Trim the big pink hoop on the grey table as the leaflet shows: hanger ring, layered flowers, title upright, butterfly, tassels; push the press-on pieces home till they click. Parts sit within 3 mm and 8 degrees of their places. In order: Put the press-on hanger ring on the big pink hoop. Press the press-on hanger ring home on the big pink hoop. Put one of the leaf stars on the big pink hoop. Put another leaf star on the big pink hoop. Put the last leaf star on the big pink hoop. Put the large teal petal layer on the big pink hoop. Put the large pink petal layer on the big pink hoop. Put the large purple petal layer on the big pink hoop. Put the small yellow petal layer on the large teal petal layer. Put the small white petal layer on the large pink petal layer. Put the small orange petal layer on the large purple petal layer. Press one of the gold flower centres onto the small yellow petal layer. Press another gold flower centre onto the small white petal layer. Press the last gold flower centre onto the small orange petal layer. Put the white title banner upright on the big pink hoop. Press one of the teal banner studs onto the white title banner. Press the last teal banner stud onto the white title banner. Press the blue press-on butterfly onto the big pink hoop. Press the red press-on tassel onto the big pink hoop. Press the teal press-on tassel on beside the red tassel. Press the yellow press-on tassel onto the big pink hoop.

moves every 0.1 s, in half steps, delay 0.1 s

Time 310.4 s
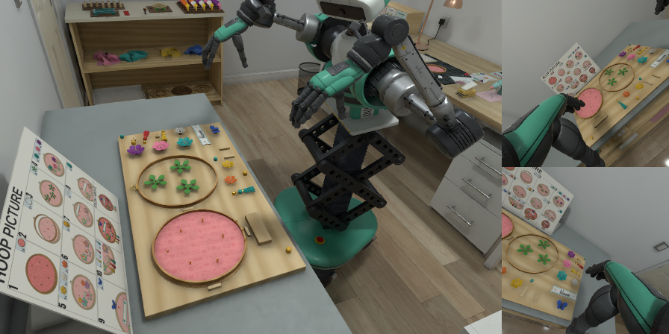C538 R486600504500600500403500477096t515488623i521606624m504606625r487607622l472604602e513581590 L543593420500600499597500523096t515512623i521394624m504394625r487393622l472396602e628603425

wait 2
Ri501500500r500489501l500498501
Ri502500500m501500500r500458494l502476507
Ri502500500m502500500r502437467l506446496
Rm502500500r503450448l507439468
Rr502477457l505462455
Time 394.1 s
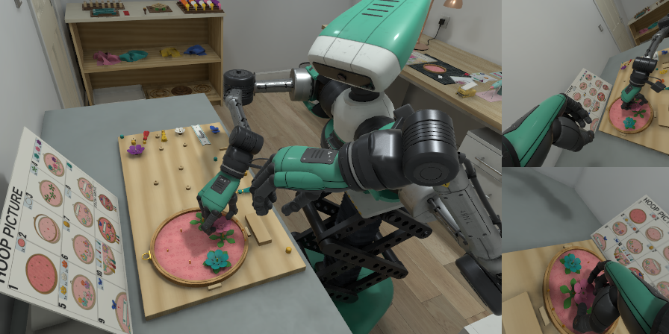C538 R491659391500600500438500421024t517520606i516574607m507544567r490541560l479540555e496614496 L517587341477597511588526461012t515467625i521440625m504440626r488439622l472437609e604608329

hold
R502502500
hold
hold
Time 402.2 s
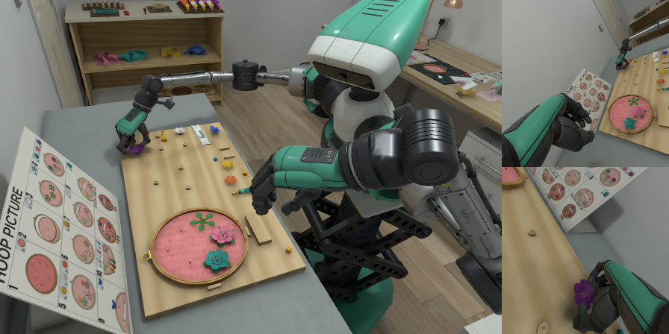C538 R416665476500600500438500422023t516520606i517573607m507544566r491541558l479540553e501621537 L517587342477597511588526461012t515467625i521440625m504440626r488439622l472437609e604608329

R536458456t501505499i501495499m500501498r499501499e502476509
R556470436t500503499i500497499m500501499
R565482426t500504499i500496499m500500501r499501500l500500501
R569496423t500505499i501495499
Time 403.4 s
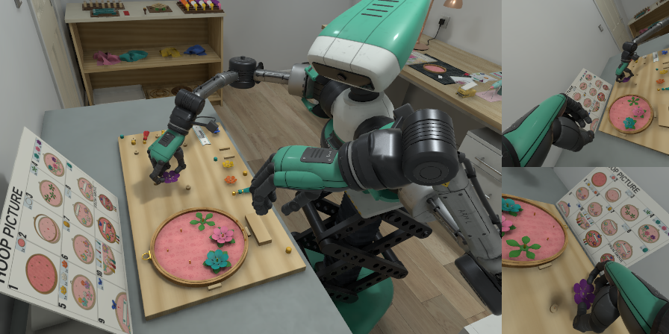C538 R453657431500600500438500422023t517520607i517573608m507545563r490543557l478542551e499616531 L517587342477597511588526461012t515467625i521440625m504440626r488439622l472437609e603608329

R570500419t500505498i501495498r500501499e487492445
R570500421t500504499i500496499m500500501r500500501l501499500e490490442
R568500422m500499502l501499501e493492440
R562502427m500499503r500499502l501499502
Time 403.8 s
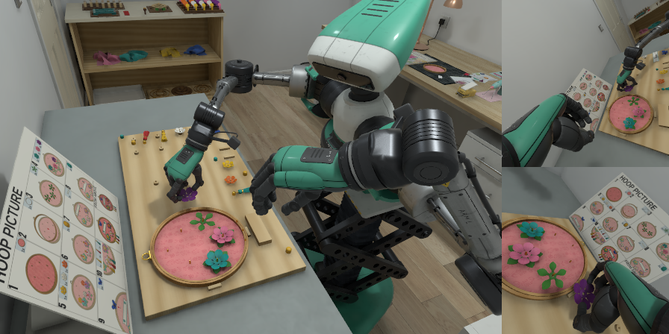C538 R468657414500600500438500422023t517520607i517573608m507545563r490543557l478542551e496615519 L517587341476597511588526461012t515467625i521440625m504440626r488439622l472437609e603608329

R553510439
R535514460m500500502r500499501
R517520482r500500501
R505518495
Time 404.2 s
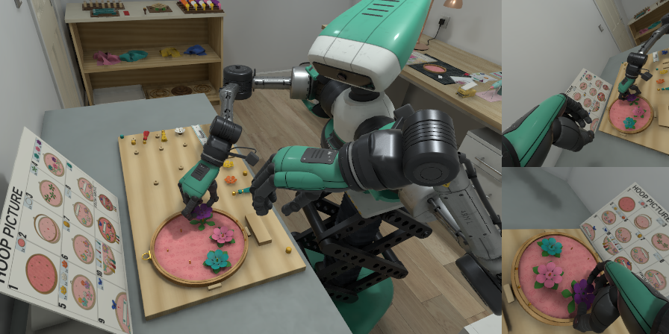C538 R478659403500600500438500422023t517520607i516573608m507544566r490542559l479541553e495615508 L517587341477597511588526461012t515467625i521440625m504440626r488439622l472437609e604608329

hold
hold
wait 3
R498502501
R498506501
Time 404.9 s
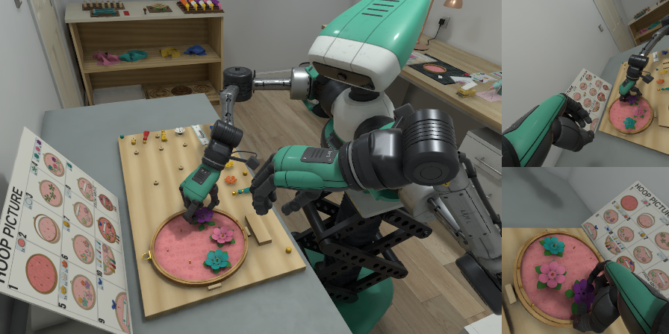C538 R478661403500600500438500422023t517520607i516573608m507544567r490542559l479541553e495616507 L517587342476597511588526461012t515467625i521440625m504440626r488439622l472437609e604608329

R498510500
R500512500
R502514500
R502514500
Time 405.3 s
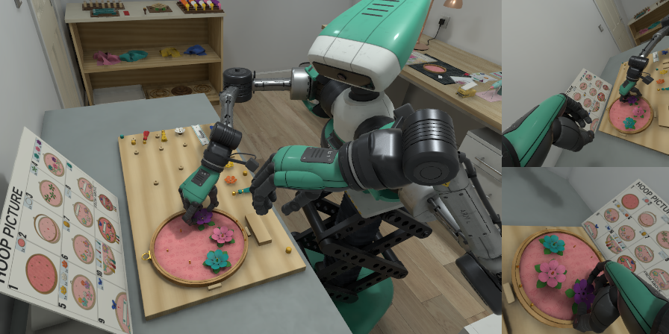C538 R478663403500600500438500422023t517520607i516573608m507544567r490542559l479541553e495617507 L517587342476597511588526461012t515467625i521440625m504440626r488439622l472437609e604608329

R500508500
hold
hold
hold
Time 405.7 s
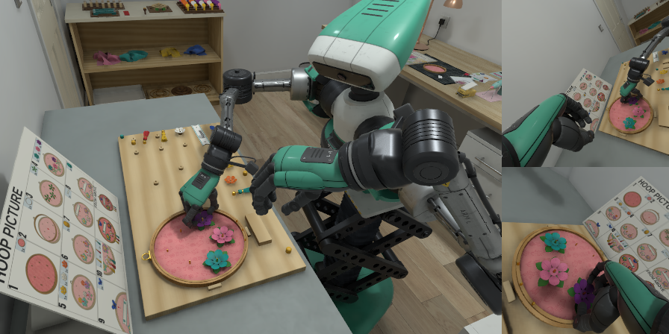C538 R478665403500600500438500422023t517520607i516573608m507544567r490542559l479541553e496618507 L517587342476597511588526461012t515467625i521440625m504440626r488439622l472437609e604608329

hold
R500500500t500503499i501497499m500500501r500500501l501500501
R500502500t499500500i500500499m500500504r500500502l501499502
R500500500t498496500i499504499m500500506r500501504l500499504
Rt497495501i499506500m500500506r500498505l499500503
R500496500t498495500i499506500l500500503
R501494502t501498500i500503500r500498503
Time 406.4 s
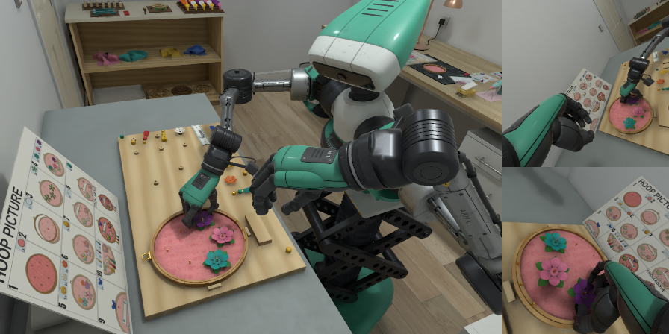C538 R478665402500600500438500422028t515517607i516576607m507544572r490542563l478540557e496618507 L517587342476597511588526461012t515467625i521440625m504440626r488439622l472437609e604608329

R503480505500498500500
R503466513i500499500l500499501
R509464544500498500500e499480543
R516474574500496500500e503484575
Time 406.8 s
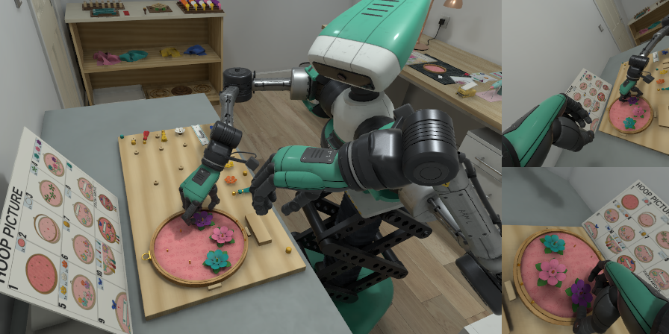C538 R478661404500600500438500421031t516515607i516579607m507544574r490540566l479540559e495617509 L517587341477597511588526461012t515467625i521440625m504440626r488439622l472437609e604608329

R519486596500494500500e511494594
R519494602e520500600
R521500603500496498500e527502602
R522500601502494499500e536500600
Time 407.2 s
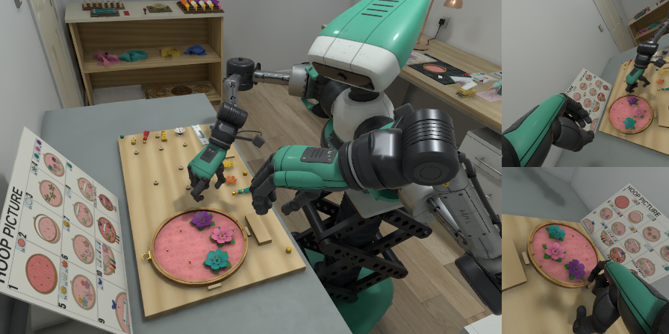C538 R481658422499600499440499420031t516515607i516578608m507544574r490540566l478539559e498615527 L517587342476597511588526461012t515467625i521440625m504440626r488439622l472437609e604608329

R521500603502494499500e545500598
R521498603500494498500e555500599
R521500603500494498500e564500597
R520500598502494499500e570496590
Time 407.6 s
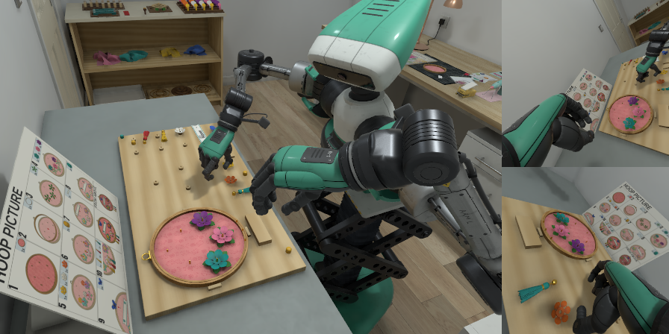C538 R486658443499600499444499417031t516515607i516578608m507544574r490540566l478539559e507615549 L517587341476597511588526461012t515467625i521440625m504440626r488439622l472437609e604608329

R519504587502494499500
R514506572
R509512546
R505516522
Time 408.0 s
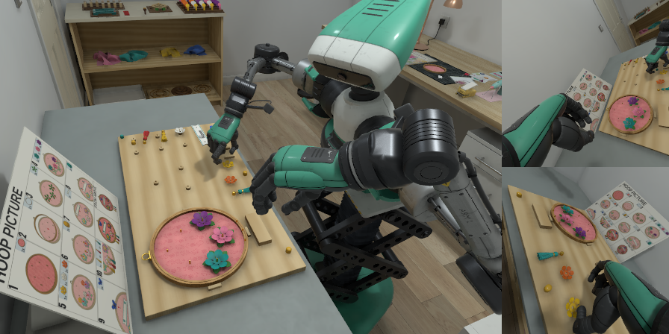C538 R489658462500600500447500415031t516515607i516578608m507544574r490540566l478539559e521615565 L517587342476597511588526461012t515467625i521440625m504440626r488439622l472437609e604608329

R502514507
hold
R500500500500498500500
hold
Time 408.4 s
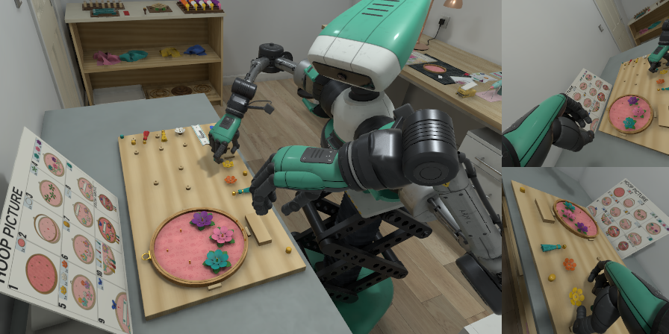C538 R490661465500600500447500415031t516515607i516578608m507544574r490540566l478539559e524615568 L517587341477597511588526461012t515467625i521440625m504440626r488439622l472437609e604608329

hold
hold
R502512500t500501500i500499500
R504526501500498500500t500504499i500497499m500500499r500501499l501500499
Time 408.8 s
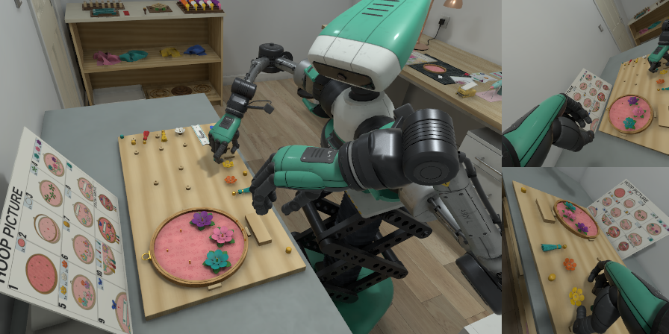C538 R490661465500600500448500415031t516515607i516578608m507544574r490540566l478539559e524615568 L517587342476597511588526461012t515467625i521440625m504440626r488439622l472437609e604608329

R504530501t500502499i500498500m500500501r500501500l501500500
R501526502i500498500m500499500
R500518500t501500500m500500501l500500501
R500510500
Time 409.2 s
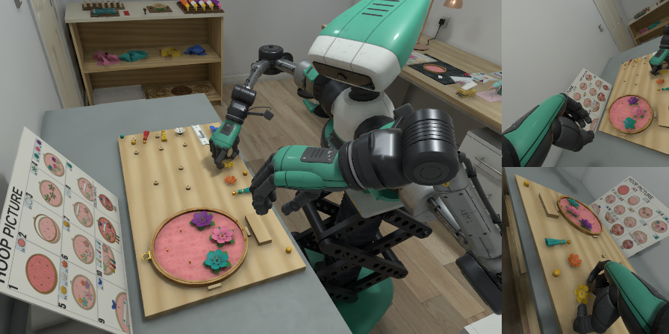C538 R490667465500600500448500414027t516518606i516576607m507544574r490541566l479539559e525617568 L517587342476597511588526461012t515467625i521440625m504440626r488439622l472437609e604608329

R500504500
hold
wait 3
Rt500505500i501495500
hold
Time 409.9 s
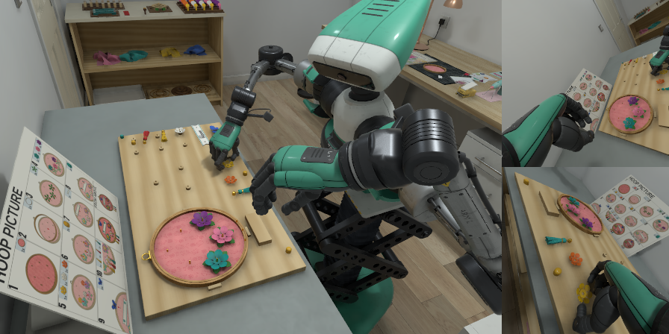C538 R490668465500600500448500414026t517518606i516575607m507544575r490541566l479539560e525617568 L517587342476597511588526461012t515467625i521440625m504440626r488439622l472437609e604608329

Ri500495500
Rt500502500i500495500
Ri500495500
Rt500502500i500495500
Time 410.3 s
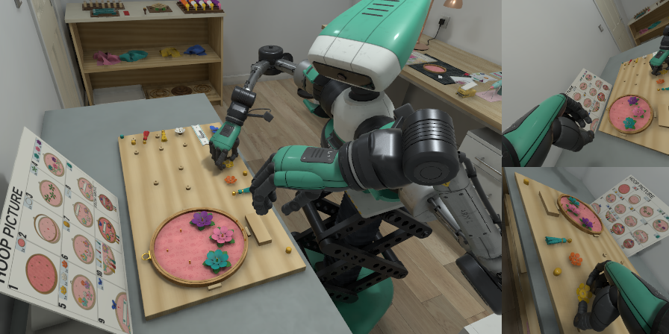C538 R490668465500600500448500414018t517523606i517568607m507544575r490541566l479539560e525617568 L517587342476597511588526461012t515467625i521440625m504440626r488439622l472437609e604608329

Rt501503500i501495500
Rt500500499i500499500
Rt500503499i500497499m500500498r500500499l500500499
Rt500505498i501495497m500500497r500500497l500500497
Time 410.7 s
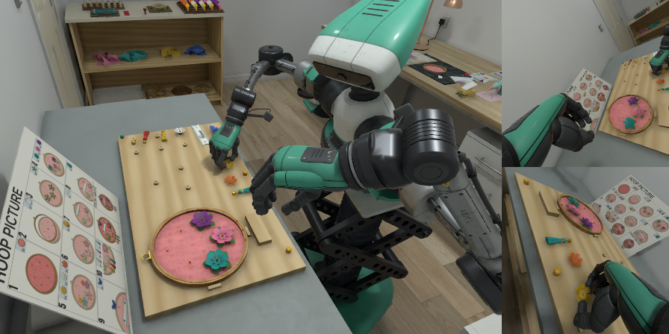C538 R490667465500600500448500414016t517523607i517566608m507544574r490541566l479539560e525617568 L517587342476597511588526461012t515467625i521440625m504440626r488439622l472437609e604608329

Rt500506498i501494497m500500497l501500497
Rm500500497r500500497
Rm500500497r500500497l501501498
Rm500500497l500500498
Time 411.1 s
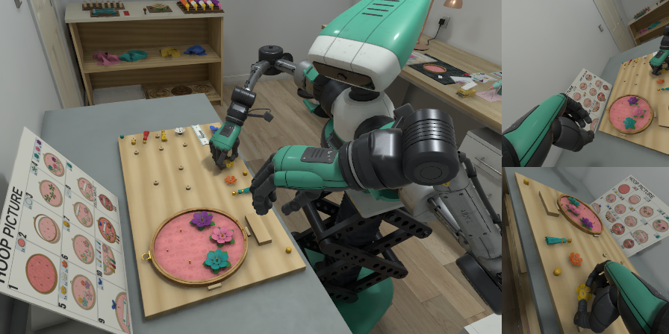C538 R490668465500600500448500414015t517525607i517567608m507544570r490541563l479539557e525617568 L517587342476597511588526461012t515467625i521440625m504440626r488439622l472437609e604608329

Rm500500497r500500497l500500498
R500488500m500500497r500500497l500500498
R500466498
R500452477m500500497r500501497l500501498
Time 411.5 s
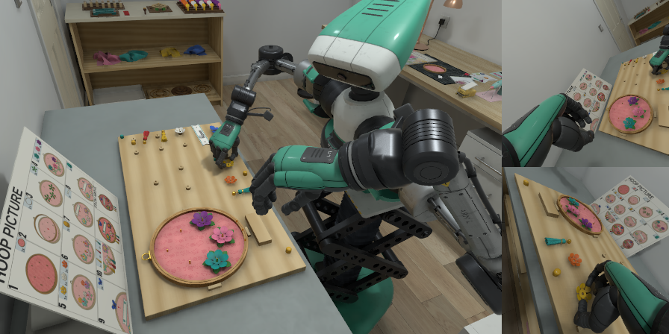C538 R490666465500600500448500414015t517525607i517567608m507544567r490540559l479540554e525617568 L517587342477597511588526461012t515467625i521440625m504440626r488439622l472437609e604608329

R500450442500502500500
R500462413500506500500e422488424
R498480394500508500500t499504498m500501498r499501499l500501499e416490408
R498494388500508500500e422496395
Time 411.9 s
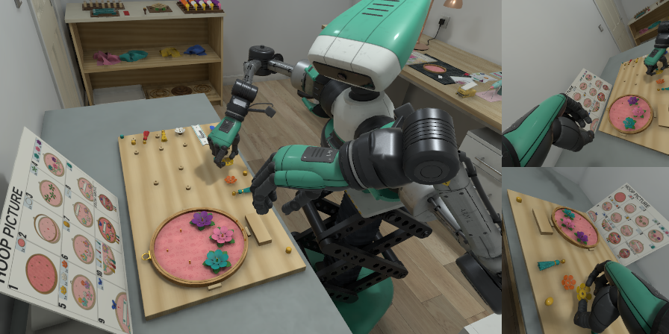C538 R490657451500600500446500416015t517525607i517567608m507544564r491541557l479541552e515615559 L517587342477597511588526461012t515467625i521440625m504440626r488439622l472437609e604608329

R498498386500508500500e432500387
R498498386500508500500e445498385
R500500386498508501500e458498384
R501500385498508501500e469496380
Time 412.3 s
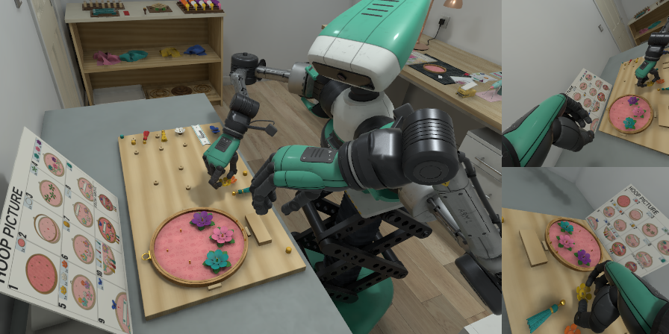C538 R490656427501600501441501419016t517525607i517567608m507545563r490542557l478541551e500614535 L517587342476597511588526461012t515467625i521440625m504440626r488439622l472437609e604608329

R499500384498508501500e479498381
R497500385500506502500e491496382
R498500386500506502500e501496385
R498498386498508501500e511496385
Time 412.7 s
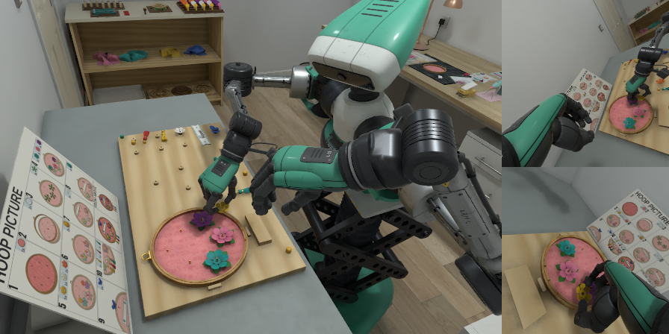C538 R489657402501600501437501422016t517525607i517567608m507545563r490542557l478541551e495613510 L517587341477597511588526461012t515467625i521440625m504440626r488439622l472437609e603608329

R498500386498508501500e521498388
R496502394498508501500e527500395
R497506406498506501500e532502409
R497512431498504501500
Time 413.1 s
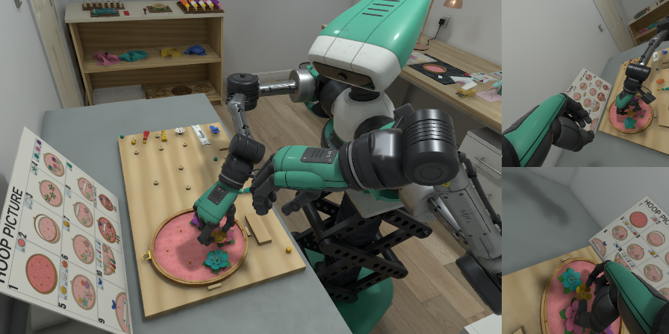C538 R489657379500600501433501426016t517525607i517567608m507545563r490542557l478541551e499612485 L517587341477597511588526461012t515467625i521440625m504440626r488439622l472437609e604608329

R497518464
R499520489
R498510500
hold
